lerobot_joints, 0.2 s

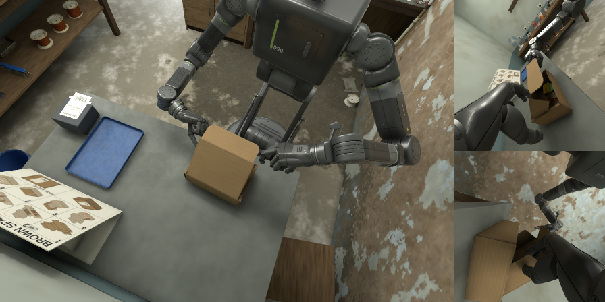R joints 9 30 -9 100 109 -65 -143, 442 -121 118, 72 62 -30, -57 78 24, 1, tips 15 36 124, 23 53 125, 6 53 125, -10 43 56, -22 42 51. L joints 32 49 -23 125 80 -71 -33, 397 146 199, 28 -15 -95, -19 96 -21, 72, tips 15 -4 124, 24 -90 125, 7 -90 125, -10 -40 66, -22 -39 59. Torso joints 323. Base. Camera 724 132 900, -37 -19 -91, -53 85 4
{"right_j1.pos": 8.7, "right_j2.pos": 29.6, "right_j3.pos": -9.2, "right_j4.pos": 100.1, "right_j5.pos": 109.2, "right_j6.pos": -65.3, "right_j7.pos": -142.6, "right_grip.pos": 1, "right_thumb_x.pos": 14.8, "right_thumb_y.pos": 36.4, "right_thumb_z.pos": 123.9, "right_index_x.pos": 22.9, "right_index_y.pos": 52.8, "right_index_z.pos": 124.8, "right_middle_x.pos": 6.0, "right_middle_y.pos": 52.9, "right_middle_z.pos": 124.7, "right_ring_x.pos": -10.3, "right_ring_y.pos": 43.1, "right_ring_z.pos": 55.9, "right_little_x.pos": -22.0, "right_little_y.pos": 41.6, "right_little_z.pos": 51.1, "left_j1.pos": 31.9, "left_j2.pos": 48.8, "left_j3.pos": -23.2, "left_j4.pos": 124.8, "left_j5.pos": 80.0, "left_j6.pos": -70.6, "left_j7.pos": -33.0, "left_grip.pos": 74, "left_thumb_x.pos": 14.7, "left_thumb_y.pos": -3.6, "left_thumb_z.pos": 124.2, "left_index_x.pos": 24.0, "left_index_y.pos": -89.9, "left_index_z.pos": 125.5, "left_middle_x.pos": 6.6, "left_middle_y.pos": -90.2, "left_middle_z.pos": 125.3, "left_ring_x.pos": -10.0, "left_ring_y.pos": -39.9, "left_ring_z.pos": 65.8, "left_little_x.pos": -21.6, "left_little_y.pos": -39.3, "left_little_z.pos": 59.5, "t1.pos": 322.9, "forward.pos": 0.0, "left.pos": 0.0, "turn_left.pos": 0.0}

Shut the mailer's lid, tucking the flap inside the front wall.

{"right_j1.pos": 9.0, "right_j2.pos": 29.6, "right_j3.pos": -9.4, "right_j4.pos": 99.5, "right_j5.pos": 109.4, "right_j6.pos": -65.9, "right_j7.pos": -142.6, "right_grip.pos": 0, "right_thumb_x.pos": 22.8, "right_thumb_y.pos": 51.4, "right_thumb_z.pos": 118.8, "right_index_x.pos": 21.4, "right_index_y.pos": 44.4, "right_index_z.pos": 121.6, "right_middle_x.pos": 5.7, "right_middle_y.pos": 49.2, "right_middle_z.pos": 122.9, "right_ring_x.pos": -10.5, "right_ring_y.pos": 43.4, "right_ring_z.pos": 55.8, "right_little_x.pos": -21.5, "right_little_y.pos": 41.6, "right_little_z.pos": 51.0, "left_j1.pos": 42.2, "left_j2.pos": 42.8, "left_j3.pos": -29.8, "left_j4.pos": 124.5, "left_j5.pos": 70.4, "left_j6.pos": -79.6, "left_j7.pos": -10.3, "left_grip.pos": 75, "left_thumb_x.pos": 14.8, "left_thumb_y.pos": -4.0, "left_thumb_z.pos": 124.2, "left_index_x.pos": 24.0, "left_index_y.pos": -90.1, "left_index_z.pos": 125.5, "left_middle_x.pos": 6.5, "left_middle_y.pos": -89.8, "left_middle_z.pos": 125.2, "left_ring_x.pos": -10.1, "left_ring_y.pos": -40.6, "left_ring_z.pos": 66.0, "left_little_x.pos": -20.7, "left_little_y.pos": -39.3, "left_little_z.pos": 59.2, "t1.pos": 322.8, "forward.pos": 0.2, "left.pos": 0.1, "turn_left.pos": 0.0}
